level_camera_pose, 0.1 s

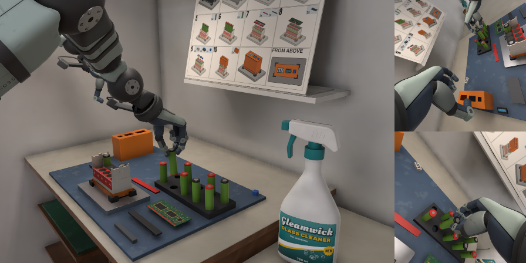R -66 261 740, 6 100 5, 78 -7 62, 11, tips 12 28 104, 20 52 105, 5 51 105, -8 34 48. L -255 192 965, 0 100 0, -98 0 17, 31, tips 12 -9 91, 13 -70 92, 5 -37 62, -8 -34 55. Base. Camera 378, -1 28 96, 100 2 0
R484565435506600505578493562011t500500500i500500500m500500500r500500500 L436548491500600500402500517031t500500500i500500500m500500500r500500500 B500500500

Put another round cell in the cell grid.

R471562436510599508578487561000t501512496i499494498m500495498r500501499
